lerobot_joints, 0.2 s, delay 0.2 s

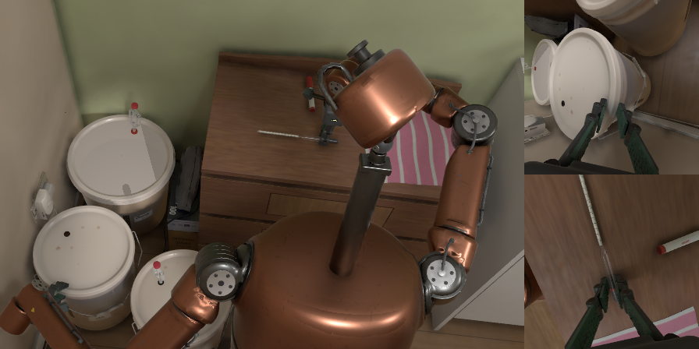R joints 118 43 -93 79 -73 79 -32, 667 -12 771, 4 0 -100, 100 0 4, 14. L joints -26 31 46 88 87 -65 21, 228 719 413, 58 -13 -80, -79 16 -60, 24. Torso joints 143. Camera -402 246 2173, 54 -5 -84, 8 -99 11
{"right_j1.pos": 118.4, "right_j2.pos": 43.1, "right_j3.pos": -93.3, "right_j4.pos": 78.9, "right_j5.pos": -72.6, "right_j6.pos": 79.2, "right_j7.pos": -32.0, "right_grip.pos": 10, "left_j1.pos": -25.6, "left_j2.pos": 31.4, "left_j3.pos": 46.0, "left_j4.pos": 88.2, "left_j5.pos": 86.8, "left_j6.pos": -64.9, "left_j7.pos": 20.7, "left_grip.pos": 18, "t1.pos": 143.3}

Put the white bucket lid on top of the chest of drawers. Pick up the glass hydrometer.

{"right_j1.pos": 119.6, "right_j2.pos": 43.5, "right_j3.pos": -92.6, "right_j4.pos": 78.7, "right_j5.pos": -71.7, "right_j6.pos": 80.6, "right_j7.pos": -32.2, "right_grip.pos": 7, "left_j1.pos": -26.2, "left_j2.pos": 31.5, "left_j3.pos": 46.5, "left_j4.pos": 89.2, "left_j5.pos": 87.2, "left_j6.pos": -65.2, "left_j7.pos": 20.5, "left_grip.pos": 0, "t1.pos": 143.2}
